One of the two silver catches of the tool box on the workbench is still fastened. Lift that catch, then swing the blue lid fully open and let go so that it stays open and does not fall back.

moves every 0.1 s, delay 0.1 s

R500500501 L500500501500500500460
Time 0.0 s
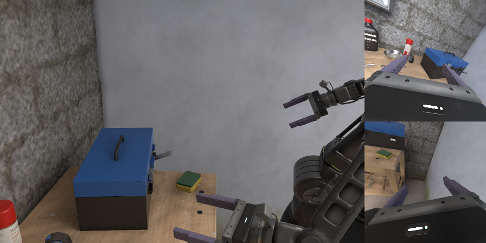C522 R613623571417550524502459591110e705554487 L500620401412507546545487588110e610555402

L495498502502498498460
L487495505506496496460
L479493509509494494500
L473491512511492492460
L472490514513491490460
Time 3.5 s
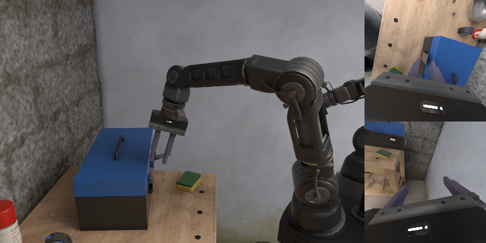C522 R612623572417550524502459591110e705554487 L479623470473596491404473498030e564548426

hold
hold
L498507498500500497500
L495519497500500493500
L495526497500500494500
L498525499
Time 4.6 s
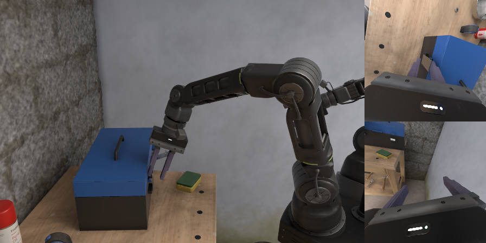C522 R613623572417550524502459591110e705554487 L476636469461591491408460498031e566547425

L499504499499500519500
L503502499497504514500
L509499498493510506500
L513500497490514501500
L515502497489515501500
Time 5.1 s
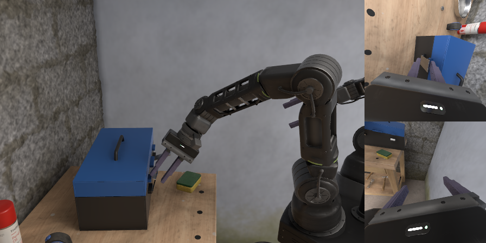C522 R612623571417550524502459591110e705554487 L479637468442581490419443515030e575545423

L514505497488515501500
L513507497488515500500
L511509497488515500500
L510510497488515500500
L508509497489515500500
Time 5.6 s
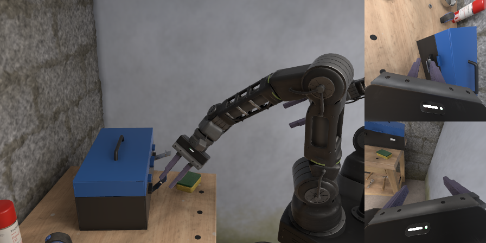C522 R612623572417550524502459591110e705554487 L486642467438578490429450550030e579545422

L506508497489515501500
L503506498492511501500
L501502499496504500500
hold
hold
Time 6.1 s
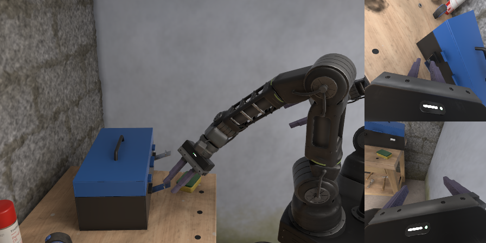C522 R612623572417550524502459591110e705554487 L488644466436576490439456566030e580545422

L500497500500501500540
L500484502495506501540
L499471504490511502540e518499498
L497467510488514503540e514499498
L494469517488515503540
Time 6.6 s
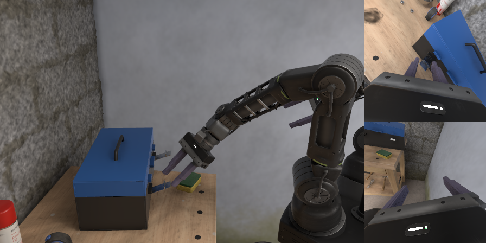C522 R613623571417550524502459591110e705554487 L487634468432573491451464579048e585545421

L492476524488514503540
L490485529487514503534
L488493533487514503500
L488500534488514503500
L488507533488515504500
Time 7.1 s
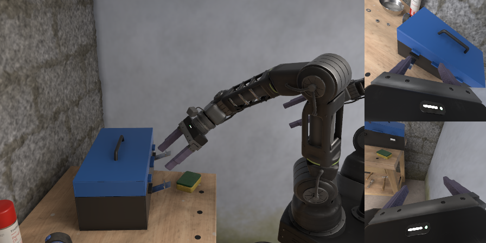C522 R612623572417550524502459591110e705554487 L481627485426567494476483596091e573545424

L489512531488515504500
L491515526490513503500
L492514521492510502500
L496509511495506502500
hold
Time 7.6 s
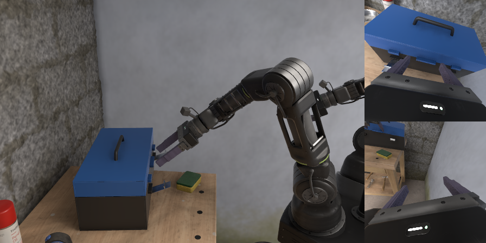C522 R612623572417550524502459591110e705554487 L477634497422563498498500600091e558549431

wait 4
L500499499
hold
L500499499
hold
hold
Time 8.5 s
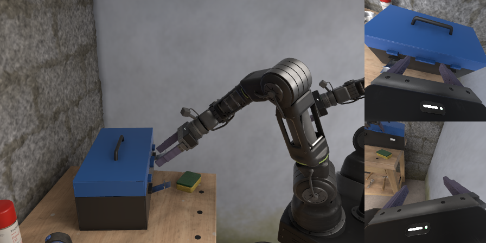C522 R612623572417550524502459591110e705554487 L477634497422562498498500600091e559549431

L494505499
L488510499500501500490
L488510499
L492506500500500500500
L497503500
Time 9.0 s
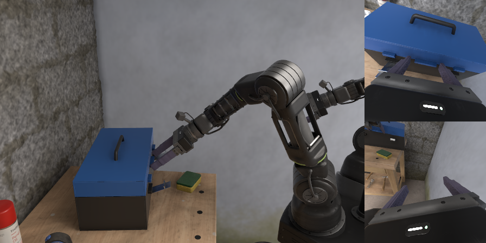C522 R612623572417550524502459591110e705554487 L472637497422563499499500600081e555551432

hold
L500500499500500500460
L500499499500500500460
L500499499500500500460
L500499499500500500490
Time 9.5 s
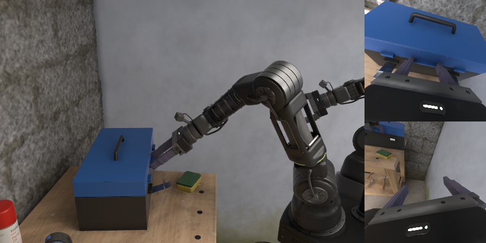C522 R612623572417550524502459591110e705554487 L472638497422563499499500600070e554551432

L500495499500500500490
L499488499500500501490
L498478499500500503500
L496468499500500504500
L492461499500500505500
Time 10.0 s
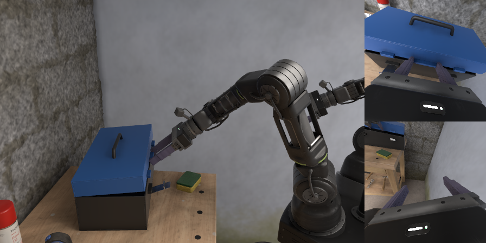C522 R612623572417550524502459591110e705554487 L471630497421561499499500600070e558549430

L488457499500500506500
L483454499500500506500
L477452499500499506500
L472454498500500506500
L468458498500500506500
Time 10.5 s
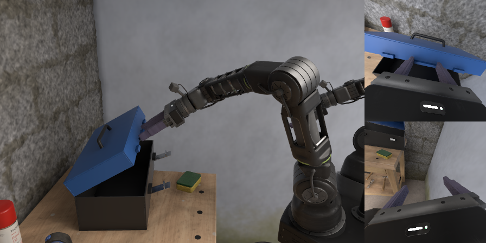C522 R612623572417550524502459591110e705554487 L460606497416554499499500600070e562548429

L465462498500499506500
L461466498500500506500
L458470498500500506500
L455475498500499505500
L453480498500500505500
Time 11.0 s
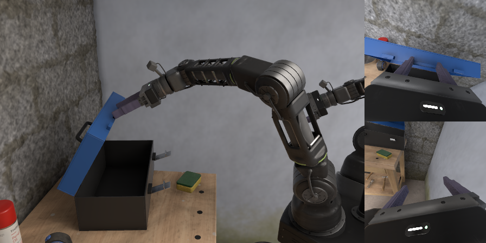C522 R612623572417550524502459591110e705554487 L438588497411546499499500600070e553552433

L451485498500500505500e470518510
L452490498500499505500
L455495498500500505500
L460500498500500504500
L464503498500499503500
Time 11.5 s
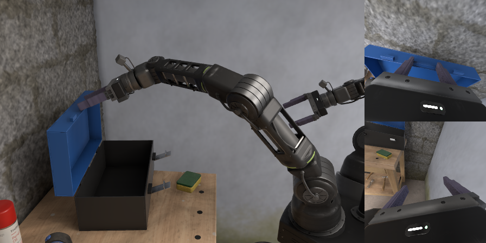C522 R612623572417550524502459591110e705554487 L412584496408540499499500600070e537563440

L470505498500500503522
L477505499
L486504499500499502500
hold
hold
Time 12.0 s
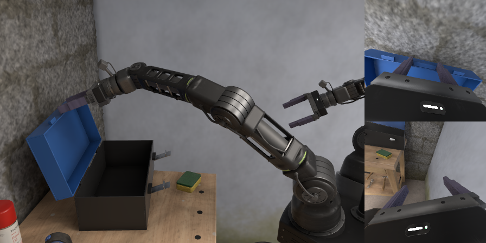C522 R612623572417550524502459591110e705554487 L401586495407536498498500600083e530570444

hold
L501500501
hold
hold
hold
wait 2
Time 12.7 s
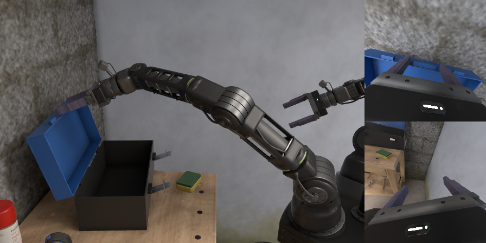C522 R612623572417550524502459591110e705554487 L401586496407536498498500600092e530570445

L502498500
hold
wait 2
L513495499500500497518
L526492500500500495500
L538493500500500493500
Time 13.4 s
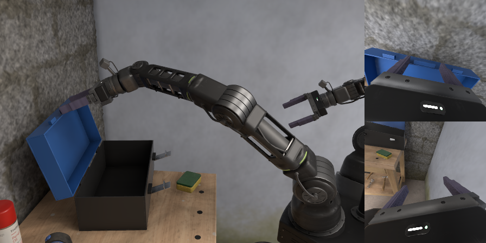C522 R612623572417550524502459591110e705554487 L406584496408540498498500600092e533566443

L545497500501500492500
L548500500501500491500
L548502500500500490500
L543502501500500491500
L535501500500500493500
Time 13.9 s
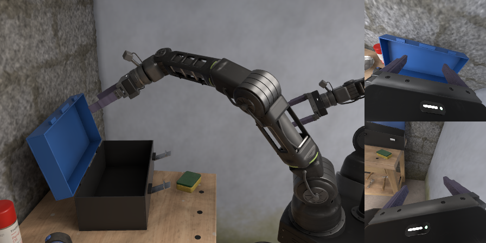C522 R612623572417550524502459591110e705554487 L431584496415553499498500600110e546556435

L520501500
L507500500500500498500
L501500500
hold
hold
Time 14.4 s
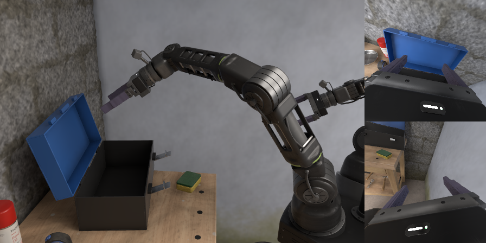C522 R612623572417550524502459591110e705554487 L436585497417556499499500600110e548554434

hold
hold
hold
hold
hold
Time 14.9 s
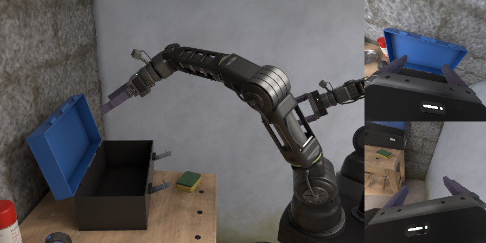C522 R612623572417550524502459591110e705554487 L436585497417556499498500600110e548554434

hold
hold
hold
hold
hold
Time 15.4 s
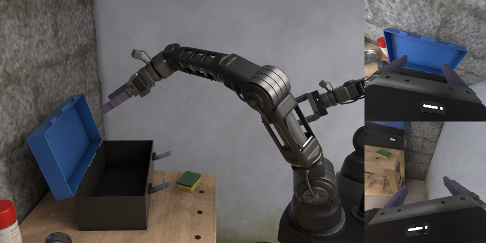C522 R612623572417550524502459591110e705554487 L436585497417556499498500600110e548554434

done
